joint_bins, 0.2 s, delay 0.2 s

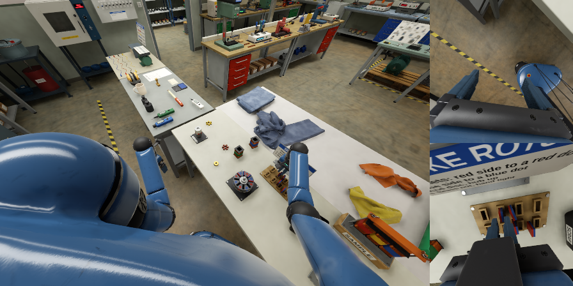R joints -4 35 57 0 -91 34, 633 -179 76, 0 0 -100, -50 -86 0, 14. L joints 47 5 111 1 -112 129, 342 495 131, 5 4 -100, -7 -100 -4, 94. Torso joints 792. Base. Camera 99 31 862, 57 25 -78, 40 -92 0

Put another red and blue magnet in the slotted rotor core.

128 129 123 128 132 128 39 128 128 128 128 128 128 255 128 128 128 128
